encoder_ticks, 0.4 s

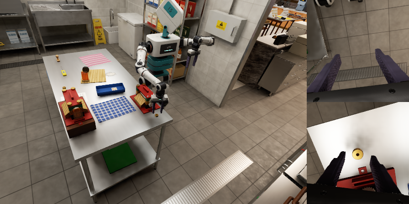R joints 78 36 -73 44 -104 89 29, 606 -400 52, 0 0 -100, -39 -92 0, 57. L joints 108 36 -80 111 111 -103 79, 372 125 266, 0 0 -100, -1 100 0, 80. Torso joints 394. Base. Camera 1410 -1068 1005, -62 47 -63, 54 84 10
2934,2463,1215,2544,868,3066,2374,57,3273,2458,1133,3315,3315,879,2952,80,394,0,0,2048

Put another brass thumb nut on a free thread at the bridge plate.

2899,2449,1212,2518,865,3023,2363,58,3273,2458,1133,3315,3315,879,2952,80,394,0,0,2048
